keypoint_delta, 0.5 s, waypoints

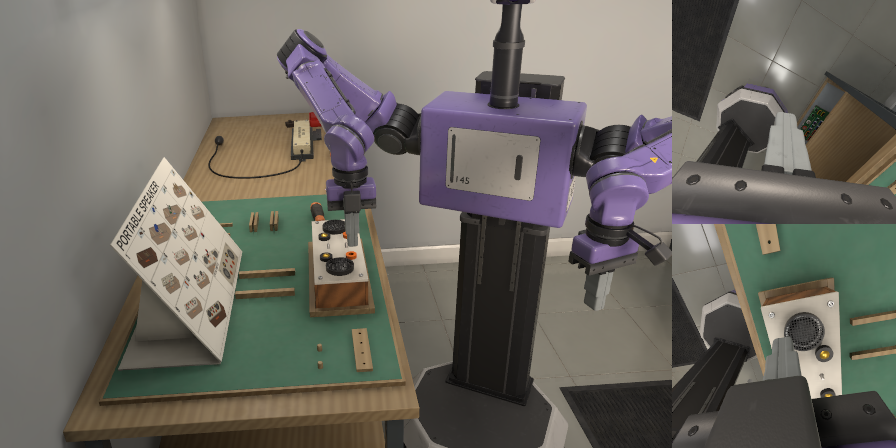R 10 566 1054, 0 100 -4, -100 0 -5, 0. L 413 579 828, 0 100 0, -94 0 -35, 0. Base. Camera 732, -2 45 89, 100 4 0

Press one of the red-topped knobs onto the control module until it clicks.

R449487615534495465472495462 L499499501497501499505501502 B500500500
